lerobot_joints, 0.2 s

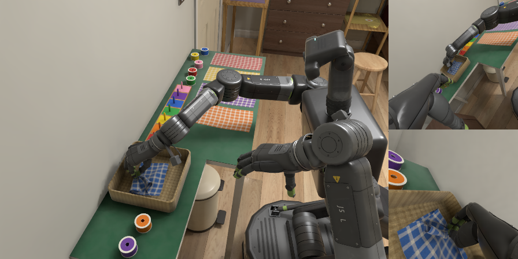R joints 110 -1 -94 61 57 -57 49, 703 111 850, 24 -3 -97, 90 40 20, 0, tips 15 41 122, 22 52 125, 4 51 124, -13 52 122, -28 55 110. L joints 128 75 -48 120 119 -106 28, 321 287 1083, 0 0 -100, -86 52 0, 96, tips 15 12 123, 21 -106 124, 4 -106 125, -13 -107 122, -28 -104 102. Torso joints 132. Base. Camera 446 702 1598, 7 -74 -67, -100 -9 -1
{"right_j1.pos": 109.6, "right_j2.pos": -1.2, "right_j3.pos": -94.0, "right_j4.pos": 60.6, "right_j5.pos": 56.6, "right_j6.pos": -57.1, "right_j7.pos": 48.7, "right_grip.pos": 0, "right_thumb_x.pos": 14.7, "right_thumb_y.pos": 40.9, "right_thumb_z.pos": 122.0, "right_index_x.pos": 21.8, "right_index_y.pos": 51.9, "right_index_z.pos": 125.4, "right_middle_x.pos": 4.1, "right_middle_y.pos": 50.6, "right_middle_z.pos": 124.3, "right_ring_x.pos": -13.0, "right_ring_y.pos": 52.2, "right_ring_z.pos": 122.1, "right_little_x.pos": -28.5, "right_little_y.pos": 54.5, "right_little_z.pos": 110.2, "left_j1.pos": 128.4, "left_j2.pos": 74.6, "left_j3.pos": -48.0, "left_j4.pos": 120.2, "left_j5.pos": 118.6, "left_j6.pos": -105.6, "left_j7.pos": 28.3, "left_grip.pos": 100, "left_thumb_x.pos": 15.1, "left_thumb_y.pos": 12.0, "left_thumb_z.pos": 123.1, "left_index_x.pos": 21.1, "left_index_y.pos": -105.7, "left_index_z.pos": 124.2, "left_middle_x.pos": 4.0, "left_middle_y.pos": -106.2, "left_middle_z.pos": 125.3, "left_ring_x.pos": -12.5, "left_ring_y.pos": -106.9, "left_ring_z.pos": 121.5, "left_little_x.pos": -28.1, "left_little_y.pos": -104.4, "left_little_z.pos": 102.2, "t1.pos": 132.1, "forward.pos": 0.0, "left.pos": 0.0, "turn_left.pos": 0.0}

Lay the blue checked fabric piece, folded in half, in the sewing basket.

{"right_j1.pos": 109.6, "right_j2.pos": -1.2, "right_j3.pos": -94.0, "right_j4.pos": 60.7, "right_j5.pos": 56.6, "right_j6.pos": -57.1, "right_j7.pos": 48.7, "right_grip.pos": 31, "right_thumb_x.pos": 14.7, "right_thumb_y.pos": 22.9, "right_thumb_z.pos": 125.0, "right_index_x.pos": 20.8, "right_index_y.pos": 69.9, "right_index_z.pos": 125.5, "right_middle_x.pos": 4.1, "right_middle_y.pos": 69.6, "right_middle_z.pos": 125.3, "right_ring_x.pos": -13.0, "right_ring_y.pos": 69.2, "right_ring_z.pos": 122.1, "right_little_x.pos": -28.5, "right_little_y.pos": 71.5, "right_little_z.pos": 110.2, "left_j1.pos": 128.4, "left_j2.pos": 74.6, "left_j3.pos": -48.0, "left_j4.pos": 120.2, "left_j5.pos": 118.6, "left_j6.pos": -105.6, "left_j7.pos": 28.3, "left_grip.pos": 100, "left_thumb_x.pos": 15.1, "left_thumb_y.pos": 12.0, "left_thumb_z.pos": 123.1, "left_index_x.pos": 21.1, "left_index_y.pos": -105.7, "left_index_z.pos": 124.2, "left_middle_x.pos": 4.0, "left_middle_y.pos": -106.2, "left_middle_z.pos": 125.3, "left_ring_x.pos": -12.5, "left_ring_y.pos": -106.9, "left_ring_z.pos": 121.5, "left_little_x.pos": -28.1, "left_little_y.pos": -104.4, "left_little_z.pos": 102.2, "t1.pos": 132.1, "forward.pos": 0.0, "left.pos": 0.0, "turn_left.pos": 0.0}
